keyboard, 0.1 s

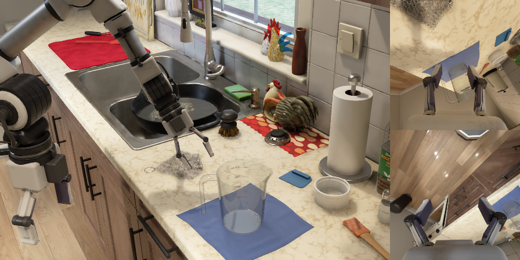R -268 495 643, 0 100 0, 28 0 96, 96. L -24 665 1107, 47 81 -35, 88 -41 23, 56. Camera 759, -2 46 89, 100 5 0

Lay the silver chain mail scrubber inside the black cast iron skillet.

L> a1 f2 w12 i4 q1 j1 z12
